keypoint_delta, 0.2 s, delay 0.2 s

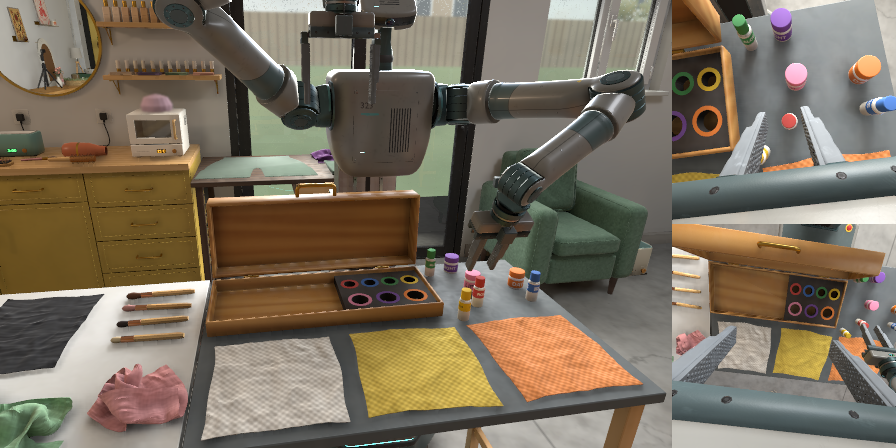R 9 89 985, 0 100 0, 99 0 15, 128. L 363 482 994, -8 91 42, 99 1 17, 46. Base. Camera 600, 0 36 93, 100 -1 0

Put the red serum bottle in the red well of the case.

R500500500500500499500500499 L505555501501501499501501499 B500500500
